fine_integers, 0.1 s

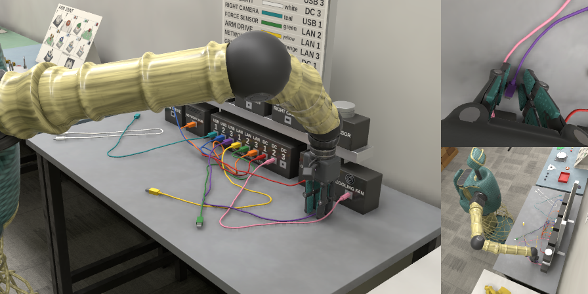R 741 -534 23, 3 0 -100, 13 99 0, 27. Camera -379 -1265 751, 66 64 -39, 70 -71 1
74104,-53447,2333,2084,31089,-1,2711

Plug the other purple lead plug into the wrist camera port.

74062,-53424,1828,2079,31087,-21,2718
